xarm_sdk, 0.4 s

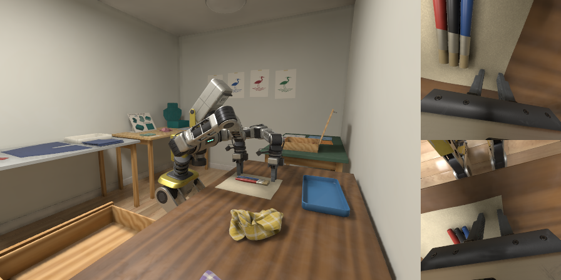R 288 32 814, 4 0 -100, 2 100 1, 28. L 481 22 813, 0 0 -100, 2 100 0, 28. Base. Camera 669 -1086 1203, -45 88 -17, 89 46 0
right.set_servo_cartesian([288.3, 32.2, 813.5, 179.7, 2.0, 178.8])
right.set_gripper_position(217)
left.set_servo_cartesian([480.5, 22.3, 813.4, 179.8, 0.1, 178.8])
left.set_gripper_position(219)
base.move(0.0, 0.0, 0.0)

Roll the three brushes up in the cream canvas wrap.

right.set_servo_cartesian([288.2, 32.2, 810.5, 179.8, 1.8, 178.9])
left.set_servo_cartesian([480.9, 22.9, 809.2, 179.8, 0.0, 178.8])
